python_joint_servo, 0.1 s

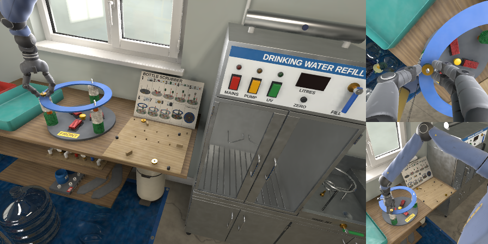R joints 109 0 -138 89 -42 20 -122, 790 67 216, -1 -1 -100, 52 -85 0, 22, tips 0 -24 177, 15 21 178, -15 21 178. Torso joints 893. Base. Camera -155 -596 760, 82 -8 -57, -1 -99 11
arm.servo_j([1.902, 0.001, -2.417, 1.554, -0.738, 0.348, -2.134])
arm.gripper.move(0.022)
arm.move_thumb(0.000, -0.024, 0.177)
arm.move_index(0.015, 0.021, 0.178)
arm.move_middle(-0.015, 0.021, 0.178)
torso.move(0.893)
base.move(0.000, 0.000, 0.000)

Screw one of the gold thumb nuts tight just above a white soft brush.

arm.servo_j([1.935, -0.029, -2.484, 1.565, -0.652, 0.377, -2.476])
arm.gripper.move(0.020)
arm.move_thumb(0.000, -0.024, 0.176)
arm.move_index(0.015, 0.020, 0.178)
arm.move_middle(-0.015, 0.020, 0.178)
